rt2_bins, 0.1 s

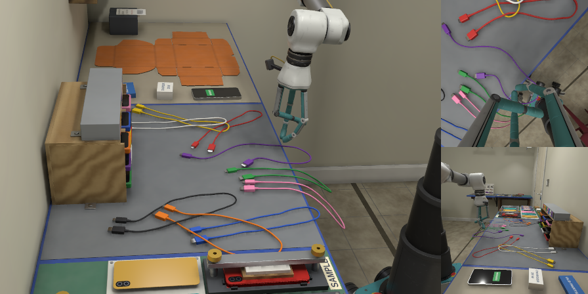R 357 -260 902, 8 -2 -100, -97 21 -9, 35, tips 0 54 154, 7 4 200, -8 4 200. Base. Camera 1139 751 1596, -44 -74 -50, -87 48 5

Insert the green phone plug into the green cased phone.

0 142 123 130 125 117 127 204 128 128 128 128 128 128 128 128 128 128 128 128
